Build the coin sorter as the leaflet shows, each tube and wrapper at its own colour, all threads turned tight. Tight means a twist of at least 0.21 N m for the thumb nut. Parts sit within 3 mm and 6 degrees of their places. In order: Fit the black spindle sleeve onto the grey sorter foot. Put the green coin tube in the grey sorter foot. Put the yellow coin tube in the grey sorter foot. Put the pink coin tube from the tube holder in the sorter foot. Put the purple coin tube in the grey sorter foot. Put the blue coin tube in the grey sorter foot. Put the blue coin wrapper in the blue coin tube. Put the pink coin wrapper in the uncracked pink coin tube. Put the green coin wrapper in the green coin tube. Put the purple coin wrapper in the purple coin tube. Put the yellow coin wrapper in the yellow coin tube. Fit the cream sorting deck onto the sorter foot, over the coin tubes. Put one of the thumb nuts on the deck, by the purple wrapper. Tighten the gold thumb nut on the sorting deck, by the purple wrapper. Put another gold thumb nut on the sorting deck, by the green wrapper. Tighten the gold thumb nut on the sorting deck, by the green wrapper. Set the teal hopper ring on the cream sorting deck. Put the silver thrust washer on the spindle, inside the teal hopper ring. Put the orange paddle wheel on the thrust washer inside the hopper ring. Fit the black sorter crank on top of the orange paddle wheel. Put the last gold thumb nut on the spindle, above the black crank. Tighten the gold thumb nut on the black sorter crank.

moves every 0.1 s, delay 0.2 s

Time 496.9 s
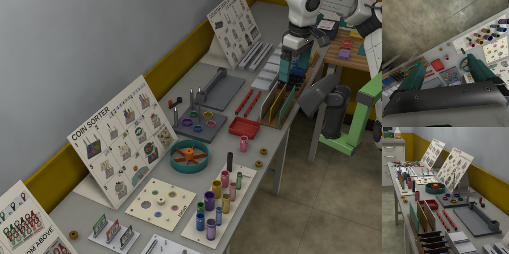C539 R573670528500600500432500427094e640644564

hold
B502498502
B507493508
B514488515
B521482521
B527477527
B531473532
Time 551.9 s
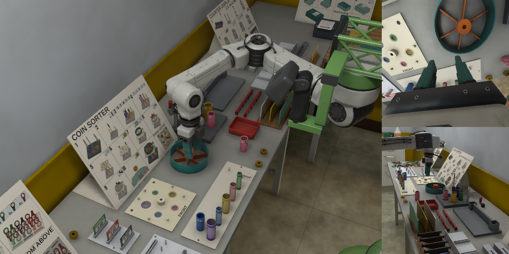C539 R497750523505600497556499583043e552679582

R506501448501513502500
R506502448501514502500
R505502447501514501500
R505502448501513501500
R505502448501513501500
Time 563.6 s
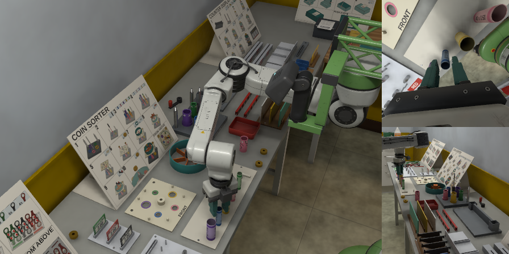C539 R517759468500600500590500543031e530683548

R500499500
hold
hold
hold
hold
hold
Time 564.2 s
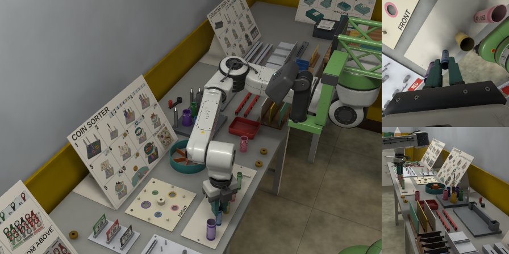C539 R517759468500600500590500543018e530683548

R500500500500500500494
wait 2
R500490500
R500479501
R500466504
R499458508
R497459520
R495467533
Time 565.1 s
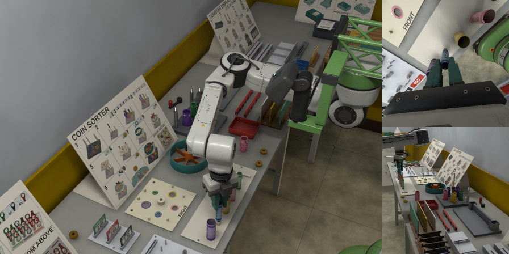C539 R517751469500600500590500543018e531678549

R494477543
R494484548
R493489552
R493493554
R493496555e530504537
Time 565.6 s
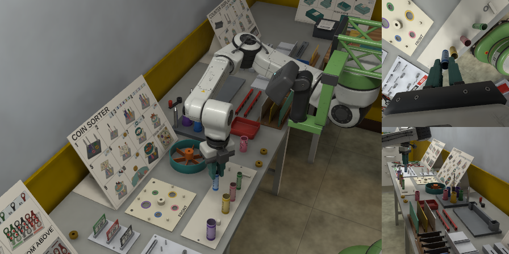C539 R515735487500600500590500543018e541669565

R492497555
R492498555
R492498555
R492498555
R492498555
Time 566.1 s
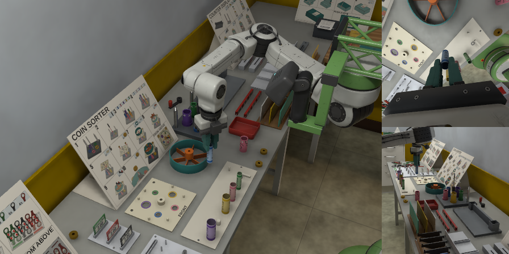C539 R511732517500600499590500543018e558670585

R492498555
R492498555
R493499555
R493499555
R493500554
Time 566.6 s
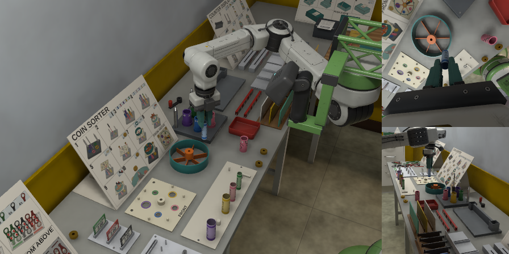C539 R506731547500600500590500543018e573672596

R492501552
R493504550
R493507546
R495511534
R497512520
